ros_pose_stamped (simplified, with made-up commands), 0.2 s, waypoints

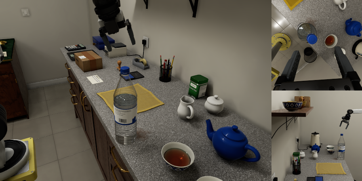R 500 33 399, 36 4 -93, 83 -48 30, 68. Camera 267 -505 553, 41 77 -48, 88 -47 1
pose: {position: {x: 0.4997, y: 0.0334, z: 0.3992}, orientation: {x: 0.843, y: 0.505, z: 0.168, w: 0.077}}
gripper: {position: 0.0680}

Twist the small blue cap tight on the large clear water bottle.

pose: {position: {x: 0.4984, y: 0.0327, z: 0.4030}, orientation: {x: 0.839, y: 0.503, z: 0.189, w: 0.089}}
